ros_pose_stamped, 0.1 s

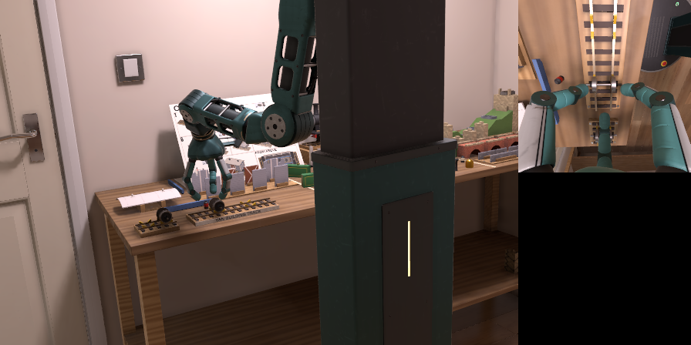R 436 93 71, -3 0 -100, -83 56 2, 56, tips 0 -37 152, 32 18 153, -31 18 152. Base. Camera -787 611 436, 85 -46 -24, -49 -87 -7
pose: {position: {x: 0.4364, y: 0.0930, z: 0.0709}, orientation: {x: 0.469, y: -0.883, z: -0.006, w: 0.013}}
gripper: {position: 0.0559}
thumb: {thumb_x: 0.0000, thumb_y: -0.0365, thumb_z: 0.1522}
index: {index_x: 0.0317, index_y: 0.0183, index_z: 0.1530}
middle: {middle_x: -0.0309, middle_y: 0.0178, middle_z: 0.1522}
base: {forward: 0.0000, left: 0.0000, turn_left: 0.000}

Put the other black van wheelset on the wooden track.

pose: {position: {x: 0.4365, y: 0.0931, z: 0.0811}, orientation: {x: 0.469, y: -0.883, z: -0.007, w: 0.014}}
gripper: {position: 0.0560}
thumb: {thumb_x: 0.0000, thumb_y: -0.0373, thumb_z: 0.1522}
index: {index_x: 0.0318, index_y: 0.0182, index_z: 0.1530}
middle: {middle_x: -0.0303, middle_y: 0.0176, middle_z: 0.1514}
